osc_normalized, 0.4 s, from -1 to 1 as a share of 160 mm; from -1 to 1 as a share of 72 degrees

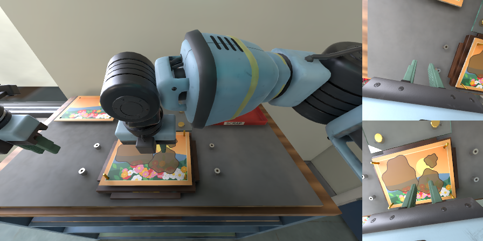R 420 68 101, 21 1 -98, 2 -100 -1, 30. L 418 360 100, 19 -2 -98, -1 -100 2, 30. Base. Head 0 44. Camera 221 0 396, 72 0 -70, 0 -100 0

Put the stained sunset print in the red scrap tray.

[0.000, 0.000, 0.000, 0.000, 0.000, 0.000, 0.45, 0.000, 0.000, 0.000, 0.000, 0.000, 0.000, 0.45, 0.000, -0.389, 0.000, 0.000, 0.000]
